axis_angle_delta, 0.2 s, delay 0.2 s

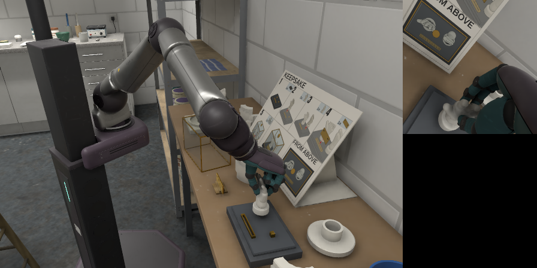R 105 -618 110, 2 2 -100, 86 -52 0, 10, tips 15 33 124, 24 58 125, 6 58 125, -10 43 56, -22 42 51. Base. Camera -407 -959 562, 61 65 -45, 72 -69 -3

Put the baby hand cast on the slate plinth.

position: 0.0 0.1 -1.0; gripper: 0.0; thumb: 0.2 2.1 -0.8; index: -0.1 -0.8 -0.3; middle: -0.1 -1.1 -0.6; ring: 0.0 0.0 0.0; little: 0.0 0.0 0.0
